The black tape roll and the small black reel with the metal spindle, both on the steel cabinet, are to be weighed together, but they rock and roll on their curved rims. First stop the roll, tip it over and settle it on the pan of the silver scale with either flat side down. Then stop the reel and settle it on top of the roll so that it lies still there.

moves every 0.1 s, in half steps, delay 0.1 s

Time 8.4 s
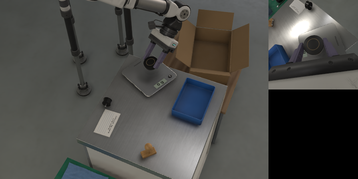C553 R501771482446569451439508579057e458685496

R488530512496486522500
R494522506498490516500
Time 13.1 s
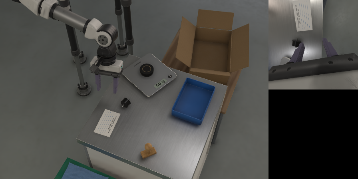C553 R460773452492595470403500526055e389695513

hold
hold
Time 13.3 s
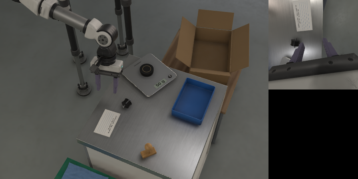C553 R460773452492595470403500526055e389695513

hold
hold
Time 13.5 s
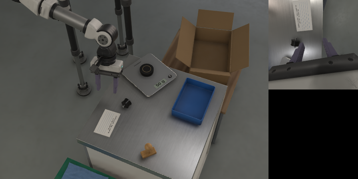C553 R460773452492595470403500526055e389695513

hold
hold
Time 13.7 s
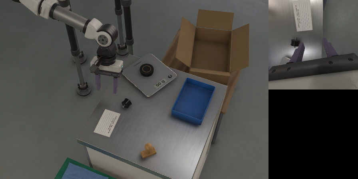C553 R460773452492595470403500526055e389695513

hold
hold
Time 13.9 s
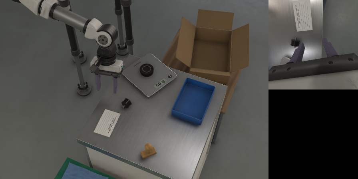C553 R460773452492595470403500526055e389695513

hold
R502500500
R510500500500506498500
R522502498498512496500
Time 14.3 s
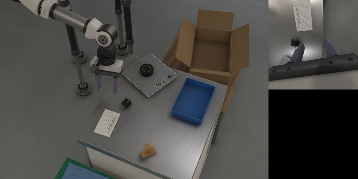C553 R461773452492595470403500526055e390695513

R538504494498522492500
R552508490498530488500
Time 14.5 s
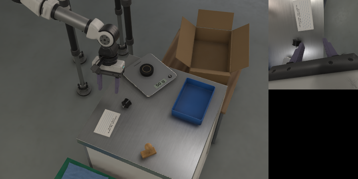C553 R464773452492595470405502532055e392696510

R560514488496534486500
R556522486496536486500
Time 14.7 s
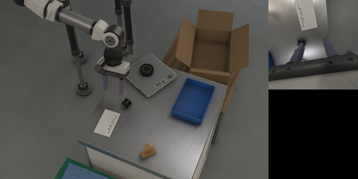C553 R470774451493595470410507543055e397698507

R544532486496532486500
R530540484498528488500
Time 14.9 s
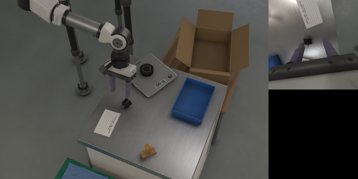C553 R475777449494595470417512555055e400702504

R514542484498518492500
R504540486498510496474
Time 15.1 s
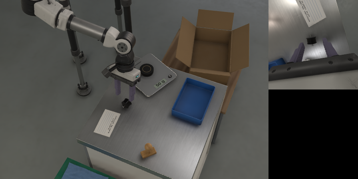C553 R478780448495595470422515561055e402704503

R500530490
R500518494
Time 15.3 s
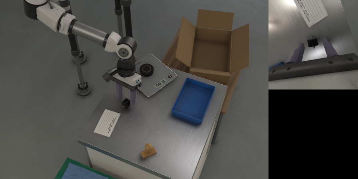C553 R478786446495595470425516564055e403707502

R500508496
hold
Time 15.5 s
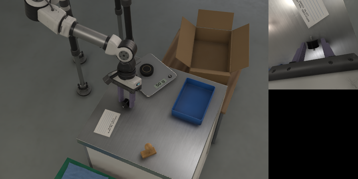C553 R478787446495595469425517564038e403708502

hold
hold
R500502500500500500495
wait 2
R500492500
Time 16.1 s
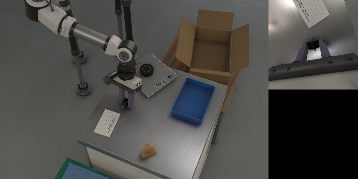C553 R478787446495595469425517564033e403708502

R500478502500498500500
R506456510500490502500
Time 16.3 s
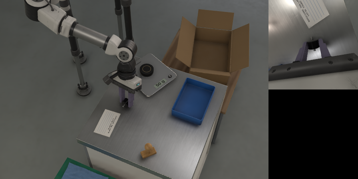C553 R478785446495595469425517564033e403707502

R512440524502482504500e494468506
R524438544504474508500e498468504
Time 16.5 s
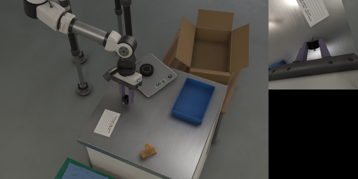C553 R479779448496595469421515559033e402703503

R534446562504466508500e502464504
R542460576504462508500e510468500
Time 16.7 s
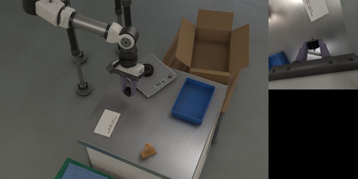C553 R483773454497595470413512549033e402699503

R544472584504464510500
R546484586504464510500
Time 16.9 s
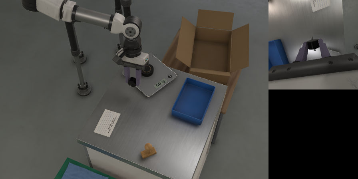C553 R488769464497596471407509536033e404696503

R546496584504462510500
R544510580504464508500
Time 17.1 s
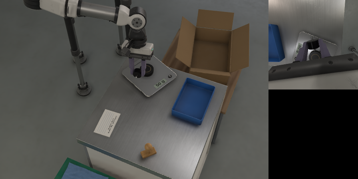C553 R493769473498596472403505523033e407694502

R538520572504468508500
R528524552504474506500
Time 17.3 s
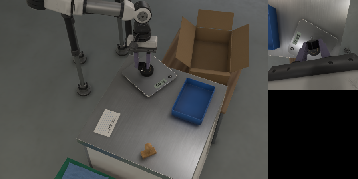C553 R496770479499596472401502514033e408694501

R516522530502482504500
R508514512
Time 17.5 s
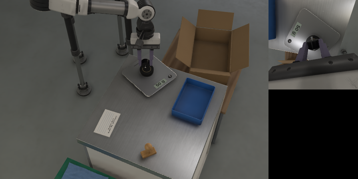C553 R499773484499596473400500503033e412695499

hold
R500500500
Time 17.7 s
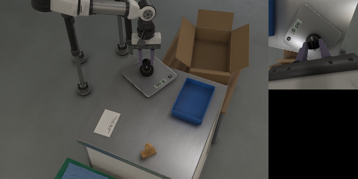C553 R499774485499596473400500503033e412695499

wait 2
R500508500
R500516502
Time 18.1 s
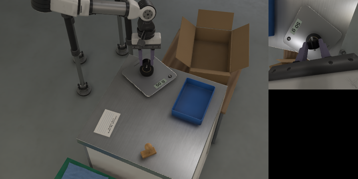C553 R499774485499596474400500503033e413696499

R500524502
R500526502
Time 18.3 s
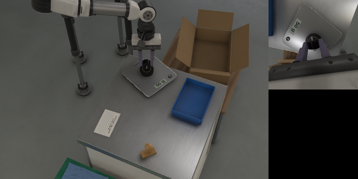C553 R499775485499596474400500503033e413696499

R500520500
R500510500
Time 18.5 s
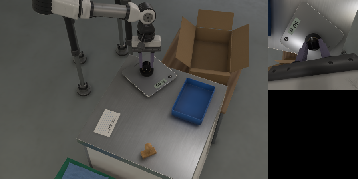C553 R499778485499596474400500503033e413698499

R500504500
hold
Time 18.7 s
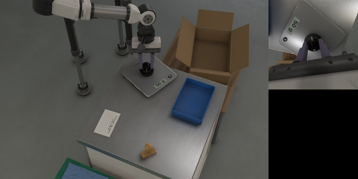C553 R499780485499596474400500503033e413699498

hold
R500500500500500500515
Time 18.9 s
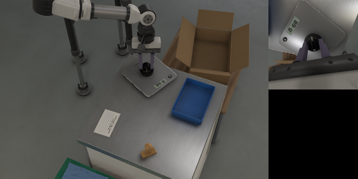C553 R499780485499596473400500503033e413699498

hold
hold
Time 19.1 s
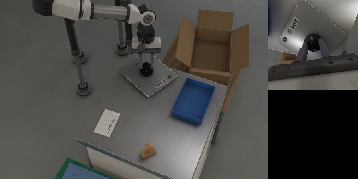C553 R499780485499596473400500503033e413699498

hold
hold
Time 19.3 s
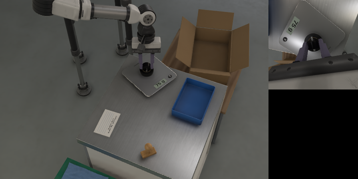C553 R499780485499596473400500503038e413699498

hold
R500498502
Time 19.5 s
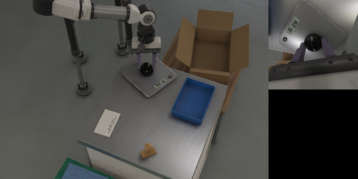C553 R499780485499596473400500503048e413699498

R500486504
R500468508500500500540
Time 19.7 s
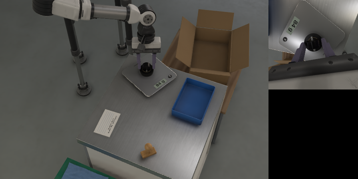C553 R499779485499596474400500503048e413698499

R500442516500500500540
R500422522500500500540
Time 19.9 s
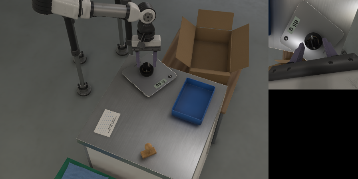C553 R499777486499596473400500503062e413697499

R500414526500500500534e492458514
R500418524e492462514
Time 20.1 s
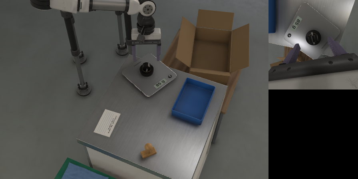C553 R499766489499596473400500503098e411690501

R500436518e496470510
R500456512
